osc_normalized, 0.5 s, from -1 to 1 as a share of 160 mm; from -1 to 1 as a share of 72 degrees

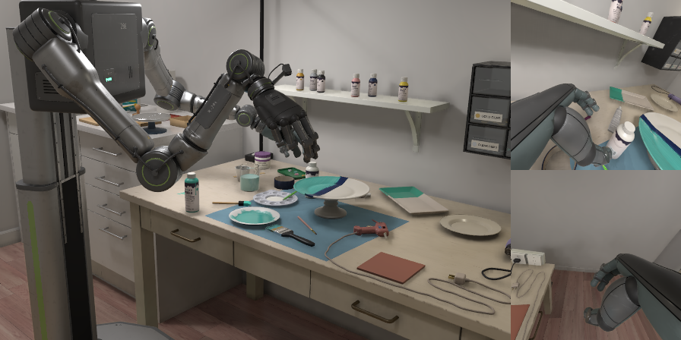R 731 -228 374, 31 13 -94, 63 -77 10, 44, tips 17 25 148, 28 87 149, 7 87 149, -12 48 78, -25 47 71. L 552 625 163, 58 -46 -67, -64 -77 -2, 76, tips 18 -9 148, 28 -103 149, 8 -102 149, -12 -47 78, -26 -46 71. Camera 945 -1460 682, -25 93 -27, 97 26 0

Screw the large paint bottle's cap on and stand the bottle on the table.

done
